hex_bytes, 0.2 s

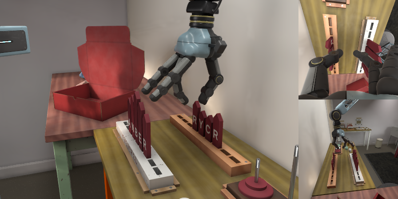R 113 199 700, -9 100 -3, -95 -9 -31, 30, tips 0 -28 176, 30 122 160, 0 26 178, -30 124 157. Base. Camera 385, -1 28 96, 100 3 0

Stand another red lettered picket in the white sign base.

7E5623865800800800CD3800800800800800800800800800800800800800800800
